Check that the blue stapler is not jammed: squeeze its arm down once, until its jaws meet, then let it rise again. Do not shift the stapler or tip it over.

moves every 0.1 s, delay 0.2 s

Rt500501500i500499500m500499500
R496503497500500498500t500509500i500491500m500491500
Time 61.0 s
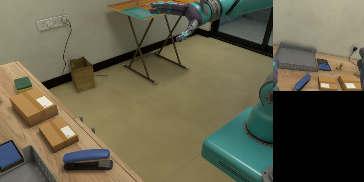C533 R516552415413507452453463580106t500437622i510562623m490562623e616531404

R490508492500501495500t500512500i500488500m500488500
R481514487499502492500t500511499i500489499m500489499
R473520482499503488500t500508499i500490499m500490499
R468526478499504485500t500507500i500491500m500491500
R466530476498504483500t500506500i500495500m500495500
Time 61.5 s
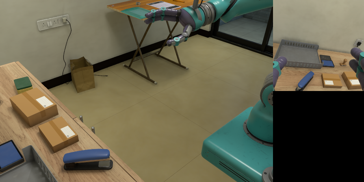C533 R510557411413515453451468581086t500449622i510549623m490549623e616531407

R466532476498504483500t500506500i500496500m500496500
R467535477499504483500t500505501i500492500m500492500
R469537478499504483500t500499500i500498500m500498500
R470539479499504483500t500499500i500498500m500498500
R471541481499504483500t500501499i500502500m500502500
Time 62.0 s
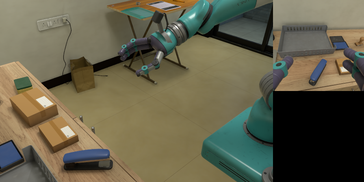C533 R492575398418540458450487585068t500457623i510540623m490540623e602529414

R472542482498505483500i500502500m500502500
R475543483498505483500
R477545484498504483500
R479544486499504484500
R483541489499504485500
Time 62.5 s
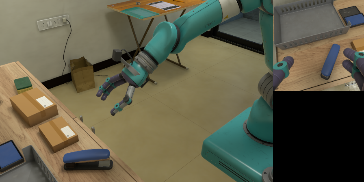C533 R477599388432563463455505589068t500458622i510541623m490541623e577534413

R488534491499503488500
R492525495499502491500
R496514497499501495500
R499505499
R500500500
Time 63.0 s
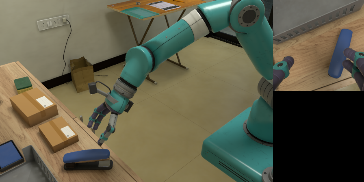C533 R470617384447577465463516591069t500458622i510541623m490541623e559544410

hold
hold
R501506499
R502515497
R503524496
R503531496
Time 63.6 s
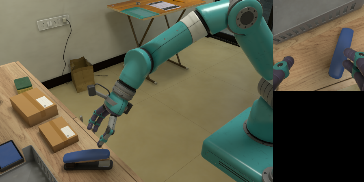C533 R470619383447577464463517591069t500458622i510541623m490541623e558545409

R503530497
R502525498
R502520499
R502514500
R502512501
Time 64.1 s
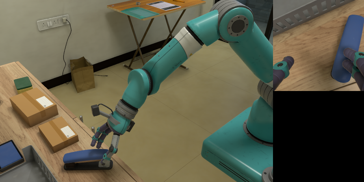C533 R471633381447577464463517591069t500458622i510541623m490541623e553549408

R502513500
R502514500
R502516499m500502501
R501518499
R500520498m500504502
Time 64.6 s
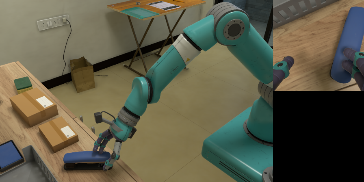C533 R472639382446576465462515592068t500458622i510541623m490539622e551551407

R500520498m500505503
Rm500506504
Rm500507504
Rm500508504
Rm500510505
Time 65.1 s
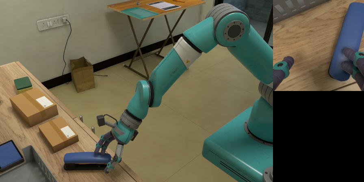C533 R473641382445576467462512592067t500458622i510541623m490538620e550552407

R497512497
R496507497m500511505
R494502497m500512503
R493496497m500512502
R493490498
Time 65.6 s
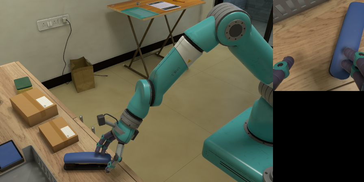C533 R473640382445577467463513592068t500458622i510541623m490540624e551551407

R494487499
R495486499m500506499
R497485500m500503499
R499487500m500494498
R500493500m500493498
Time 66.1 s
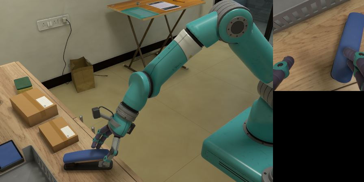C533 R471633381447577465463516592072t500458622i510541623m490549625e553550407

Rm500494499
hold
Rt500497500i500502500m500501500
R501496500t500489500i500511500m500510500
R503490501t500481500i500519500m500518500
R506482502t500484501i500516500m500515500
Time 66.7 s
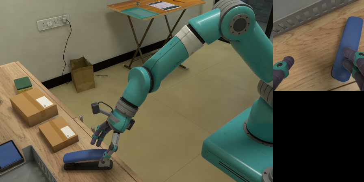C533 R471631381447577464463516591070t500458622i510541623m490542623e554548408

R509473502i500512499m500512499
R513469503t500495500
R517467504
R519469506
R520474506
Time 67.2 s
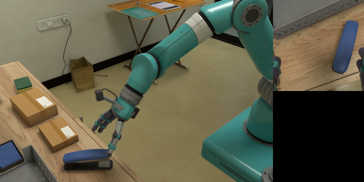C533 R475619382447577464463516591106t500438623i510562623m490562623e562542409

R518480505
R514487503
R508493502
hold
hold
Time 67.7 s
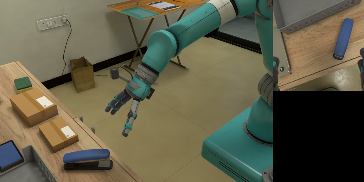C533 R485606385447577465463516591106t500436622i510563623m490563623e574535411

hold
hold
hold
hold
hold
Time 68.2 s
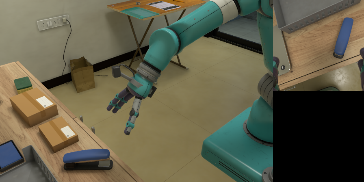C533 R485606385447577464463517591106t500436622i510563623m490563623e575535411

hold
hold
hold
hold
hold
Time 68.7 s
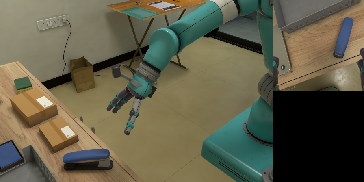C533 R485606385447577464463517591106t500436622i510563623m490563623e575535411

done
